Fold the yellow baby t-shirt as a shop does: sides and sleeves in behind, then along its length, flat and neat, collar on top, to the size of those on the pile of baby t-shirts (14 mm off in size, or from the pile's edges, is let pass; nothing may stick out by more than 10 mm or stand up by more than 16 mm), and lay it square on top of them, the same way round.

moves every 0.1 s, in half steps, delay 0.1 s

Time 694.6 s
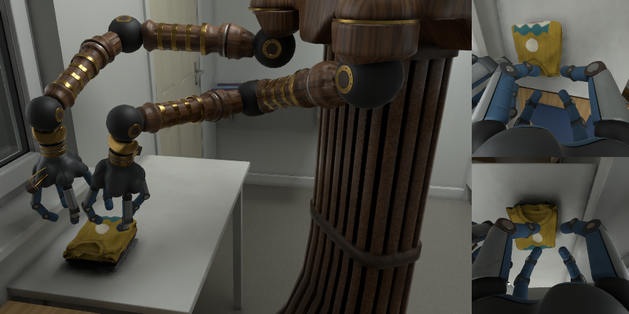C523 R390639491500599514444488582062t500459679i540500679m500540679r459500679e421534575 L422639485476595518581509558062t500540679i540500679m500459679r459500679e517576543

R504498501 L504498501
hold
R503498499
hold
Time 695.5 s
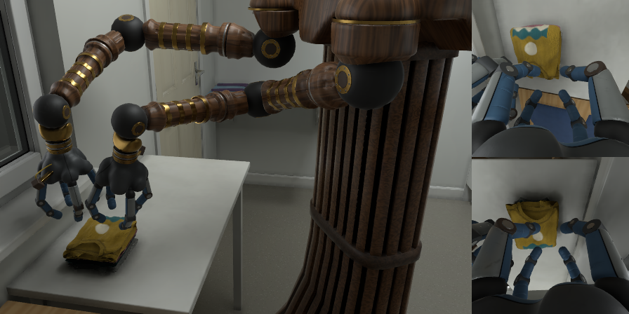C523 R392640496499600510444491583062t500459679i540500679m500540679r459500679e422533583 L424640489475596514581513557062t500540679i540500679m500459679r459500679e523578545

R520506541483500500500 L516512539483500505500
R518510534483500500500 L514514534483500505500
R515510531483500500500 L510514531483502505500
R515510531483500500500 L513514530483502505500
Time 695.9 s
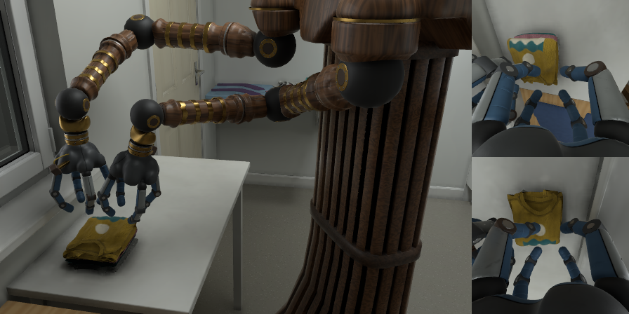C523 R396641505498600496444502583062t500459679i540500679m500540679r459500679e427535601 L427643498471596501580524555062t500540679i540500679m500459679r459500679e538584549

R515510529483500500500e527520562 L513514530483500505500
R514512528483500500500 L512514525483500505500e540520501
R513514524483500500500 L510514520483500505500
R511512518482500502500 L508514520483500505500
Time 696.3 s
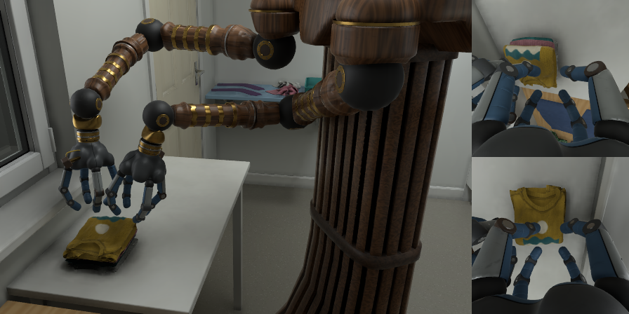C523 R399644511497598483444513582062t500459679i540500679m500540679r459500679e433539615 L429646504468594489579533551062t500540679i540500679m500459679r459500679e549589549

R509516516483500500500 L508518513483500505500
R506514513483500500500 L505514510485500506500e523514495
R506512506485498501500 L501510496488496504500e508460520
R503508503489498501500 L501510492489496502500e491400544
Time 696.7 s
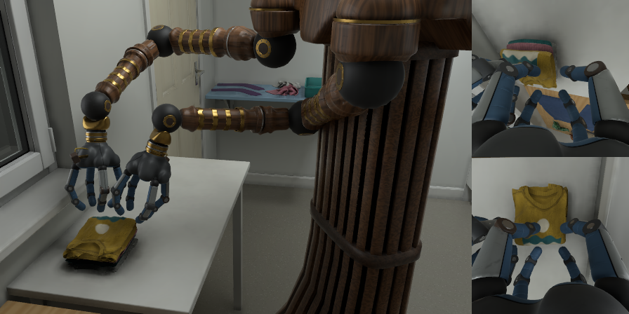C523 R400647515496595470444523580062t500459679i540500679m500540679r459500679e439546627 L429650507464591478578542546062t500540679i540500679m500459679r459500679e556593548

R503508503491500501500 L506508502490500503500e487370549
R502510501493502502500 L508508513493504502500e490390535
R504514499 L507512511e491448514
R503518497 L504516499e491490501
